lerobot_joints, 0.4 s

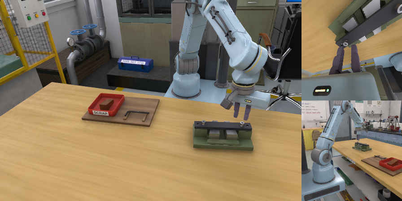R joints -21 27 13 92 -27 72 -151, 509 265 106, 0 0 -100, -22 -98 0, 20. Torso joints 364. Camera 1150 225 549, -78 -32 -53, -34 94 -7
{"j1.pos": -21.3, "j2.pos": 27.4, "j3.pos": 13.3, "j4.pos": 91.7, "j5.pos": -26.9, "j6.pos": 72.4, "j7.pos": -151.0, "grip.pos": 27, "t1.pos": 363.8}

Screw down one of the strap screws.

{"j1.pos": -20.4, "j2.pos": 28.3, "j3.pos": 15.7, "j4.pos": 90.1, "j5.pos": -28.9, "j6.pos": 74.2, "j7.pos": -160.3, "grip.pos": 27, "t1.pos": 363.8}
